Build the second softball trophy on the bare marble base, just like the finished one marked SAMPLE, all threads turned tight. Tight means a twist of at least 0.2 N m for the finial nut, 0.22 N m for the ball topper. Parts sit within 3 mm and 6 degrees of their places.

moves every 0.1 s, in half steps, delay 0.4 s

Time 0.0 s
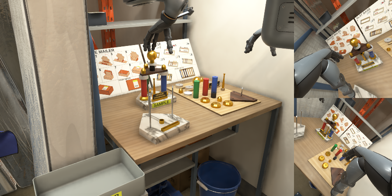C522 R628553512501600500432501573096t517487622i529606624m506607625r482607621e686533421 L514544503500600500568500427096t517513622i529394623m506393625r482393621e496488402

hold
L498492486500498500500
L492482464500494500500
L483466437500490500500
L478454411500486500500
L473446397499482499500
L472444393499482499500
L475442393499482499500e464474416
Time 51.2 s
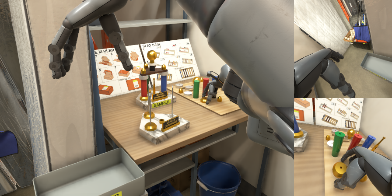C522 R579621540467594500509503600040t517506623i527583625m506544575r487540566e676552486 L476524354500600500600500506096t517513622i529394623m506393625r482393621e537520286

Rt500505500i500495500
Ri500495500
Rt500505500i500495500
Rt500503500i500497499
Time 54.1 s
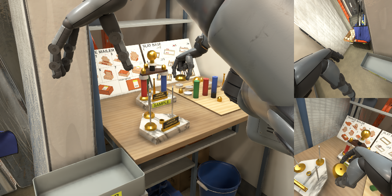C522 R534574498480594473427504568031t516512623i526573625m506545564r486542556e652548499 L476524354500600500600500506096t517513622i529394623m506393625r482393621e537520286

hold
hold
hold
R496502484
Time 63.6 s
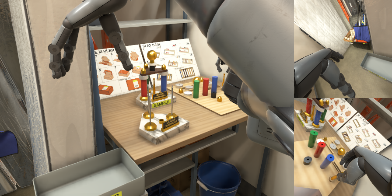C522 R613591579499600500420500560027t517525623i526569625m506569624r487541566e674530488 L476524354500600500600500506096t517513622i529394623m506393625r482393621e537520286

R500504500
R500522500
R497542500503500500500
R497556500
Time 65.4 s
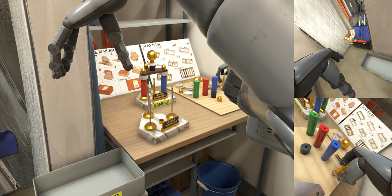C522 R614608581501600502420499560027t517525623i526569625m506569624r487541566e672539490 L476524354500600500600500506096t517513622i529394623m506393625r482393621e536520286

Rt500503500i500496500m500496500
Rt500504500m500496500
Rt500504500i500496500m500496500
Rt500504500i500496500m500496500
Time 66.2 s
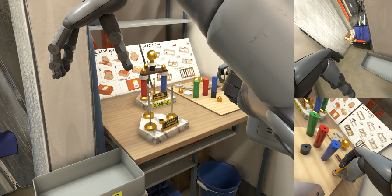C522 R614608581501600502420499560008t517534623i525558624m506558624r487541566e672539490 L476524354500600500600500506096t517513622i529394623m506393625r482393621e536520286

Rt501511497i500494498m500498498r500500497
Rm500497498
R500496500t501510497i500494498m500496498r500500497
R500474500r500500497
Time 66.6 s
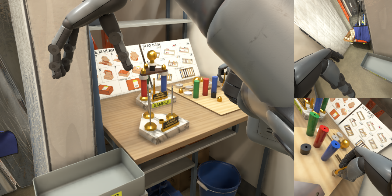C522 R614608581501600502420499560006t517534624i524558625m506555625r487541566e672539490 L476524354500600500600500506096t517513622i529394623m506393625r482393621e537520286

R500446500
R499414499r500500497
R496390496
R486390488r500501497
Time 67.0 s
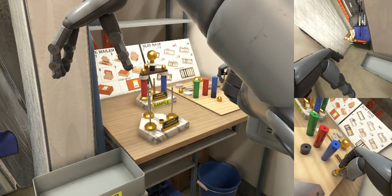C522 R614608581501600502420499560003t517536623i524556625m506555624r487541563e672539490 L476524354500600500600500506096t517513622i529394623m506393625r482393621e537520286

R474404478
R453426461500500503500
R436446448501500504500r500501498
R419466433504500504500
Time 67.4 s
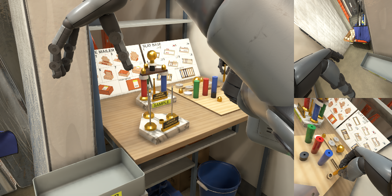C522 R614591581500600502420499560003t517537623i524556625m506555624r487541560e674532488 L476524354500600500600500506096t517513622i529394623m506393625r482393621e536520286

R408480424505500506500t501510497i499493498r500501499
R403486418504500504500t502512496m500495498
R403486418504500504500t502513496i499492497
R406488418505500506500e491502508
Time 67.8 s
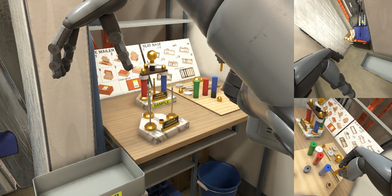C522 R604575573499600503420497560003t517537623i524556625m506555624r487542557e676524485 L476524354500600500600500506096t517513622i529394623m506393625r482393621e536520286

R407488417504500507500
R409486413504500507500
R412488410504500504500
R415488407504500504500
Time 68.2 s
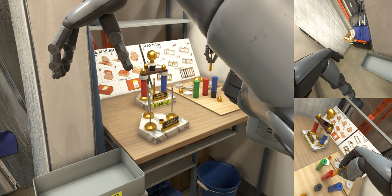C522 R586571558496600507420493560002t517537623i524556625m506555624r486543556e676522484 L476524354500600500600500506096t517513622i529394623m506393625r482393621e536520286

R416486406504498504500
R420488405504498504500
R422488401504500507500
R425488398504500507500
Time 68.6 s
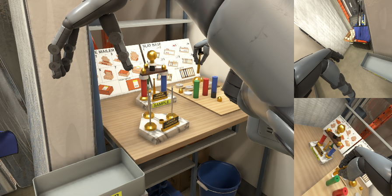C522 R566568540492599510421488560002t517537623i524556625m506555624r486543556e672527488 L476524354500600500600500506096t517513622i529394623m506393625r482393621e537520286

R429486397504500504500e408534530
R429486394504500504500e398526526
R429488394504500504500
R432492397504498504500
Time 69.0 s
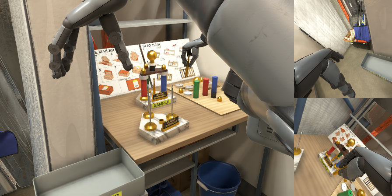C522 R545565517488598514421482559002t517537623i524556625m506555624r486543556e661538496 L476524354500600500600500506096t517513622i529394623m506393625r482393621e537520286

R435500403504498504500
R447518419503500503500
R457542436503500503500
R472570458e461528487
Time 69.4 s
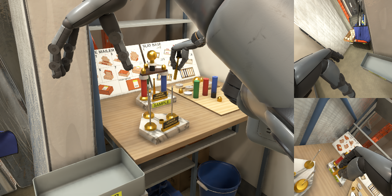C522 R529563494485597517422478559002t517537623i524556625m506555624r486543556e639545502 L476524354500600500600500506096t517513622i529394623m506393625r482393621e536520286

R485594475t502510496i499493497m500496498e491538490
R496610490t502508498i499494498m500497499e506546489
R500614497e513550488
R501592501e515540489
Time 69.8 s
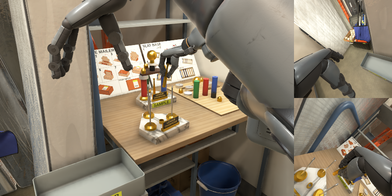C522 R517567476483596520423474558002t517537623i524556625m506555624r486543556e619550501 L476524354500600500600500506096t517513622i529394623m506393625r482393621e536520286

R501564501t501509497e509526492
R500532500
hold
hold
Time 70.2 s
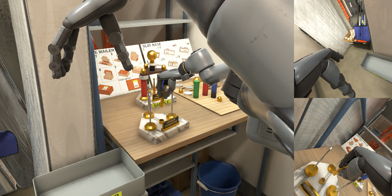C522 R515589473482596520422474557003t517536624i524556625m506555624r486543556e619559498 L476524354500600500600500506096t517513622i529394623m506393625r482393621e537520286

hold
hold
hold
hold
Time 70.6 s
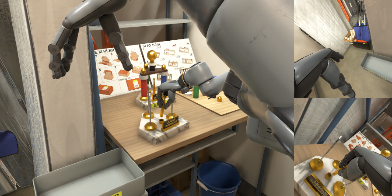C522 R515598473482596520422474557003t517537623i524556625m506555624r486543556e620563497 L476524354500600500600500506096t517513622i529394623m506393625r482393621e536520286

hold
R501500483504502502500
R501502469508502503500
R501506475
R500510489503500500500
R502512496
R501510499
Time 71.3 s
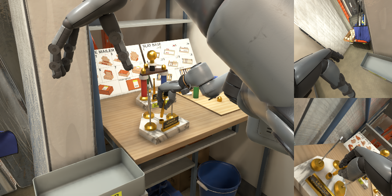C522 R515598470481596522423472557003t517537623i524556625m506555624r486543556e619563497 L476524354500600500600500506096t517513622i529394623m506393625r482393621e536520286

R501508499
R503506497
hold
hold
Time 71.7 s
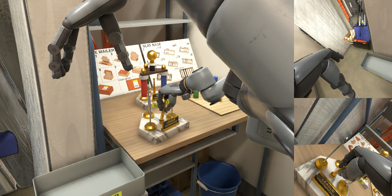C522 R515600468481595524423470557003t517537623i524556625m506555624r486543556e617565496 L476524354500600500600500506096t517513622i529394623m506393625r482393621e536520286

R500500500
hold
hold
hold
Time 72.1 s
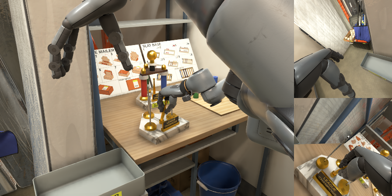C522 R515601468481595524423470557003t517537623i524556625m506555624r486543556e617566495 L476524354500600500600500506096t517513622i529394623m506393625r482393621e536520286

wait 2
R501502499
hold
R500500500
hold
R499498501497500497500
R494500505490500493500
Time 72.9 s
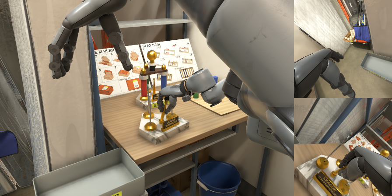C522 R515601468481595524423470557003t517537623i524556625m506555624r486543556e617566495 L476524354500600500600500506096t517513622i529394623m506393625r482393621e536520286

R491500508486500488500
R491500511485500487500
R491502511485500487500
R491504508488500487500e489486502
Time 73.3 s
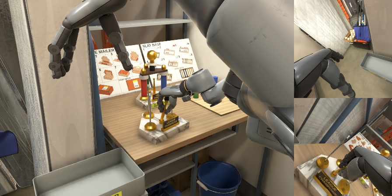C522 R515601468482596523423471557003t517537623i524556625m506555624r486543556e617566495 L476524354500600500600500506096t517513622i529394623m506393625r482393621e536520286

R493506507491500490500
R495506507492500491500
R497504506492500494500
hold
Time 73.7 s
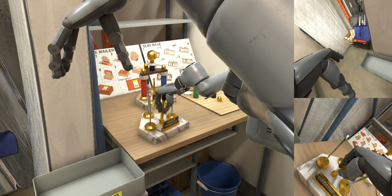C522 R514602469491599513421485560003t517537623i524556625m506555624r486543556e616564496 L476524354500600500600500506096t517513622i529394623m506393625r482393621e536520286

hold
R500502500
hold
Rt501504499i500497499m500498499
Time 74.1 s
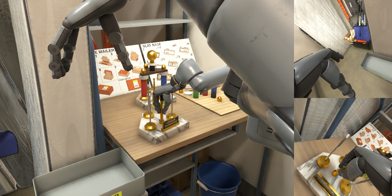C522 R513603470498600506420495560003t517537623i524556625m506555624r486543556e614563496 L476524354500600500600500506096t517513622i529394623m506393625r482393621e537520286

Rt500500501i500500501m500499500
Rt500499500i500501500m500501500
Rt500499500i500502500m500502500
Rt500498499i500502499m500503500
Rt500497499i500503499m500504500
Rt500491500i501510500m500511500r500499504
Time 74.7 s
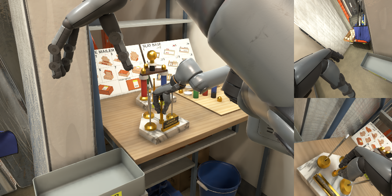C522 R513603470498600505420495560004t517535624i524557626m506555625r486543556e614563496 L476524354500600500600500506096t517513622i529394623m506393625r482393621e537520286

Rt500487500i501513500m500515500r500499505
Rt500484500i502516500m500517500r500499505
Rt500488500i501512500m500512500r500499505
Rm500507500r500499505
